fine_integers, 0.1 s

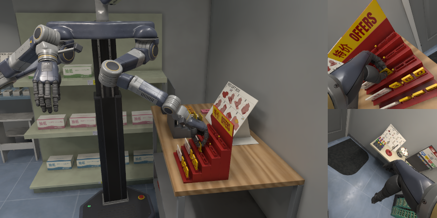R 532 -193 414, 0 0 -100, 100 0 0, 96, tips 15 -12 123, 21 106 124, 4 106 125, -13 107 122, -28 104 102. L 434 388 130, 0 12 -99, -14 -98 -11, 5, tips 15 -36 124, 23 -56 125, 7 -56 125, -10 -43 56, -22 -42 51. Base. Camera 1415 -47 700, -91 24 -35, 25 97 1
53213,-19318,41435,-22199,-22192,20,9600,1492,-1202,12307,2112,10563,12424,394,10632,12533,-1256,10667,12163,-2815,10435,10223,43445,38794,13041,-30190,2147,184,477,1524,-3636,12449,2324,-5622,12525,654,-5603,12503,-1019,-4267,5613,-2204,-4228,5091,0,0,0

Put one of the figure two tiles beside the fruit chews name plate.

53198,-19308,41443,-22206,-22200,14,9600,1492,-1200,12307,2112,10562,12425,393,10631,12533,-1256,10666,12164,-2815,10434,10224,43257,38779,13536,-30188,2148,188,1176,1526,-3352,12450,2359,-5904,12518,653,-5881,12499,-1026,-4231,5711,-2167,-4227,5078,2,9,-1
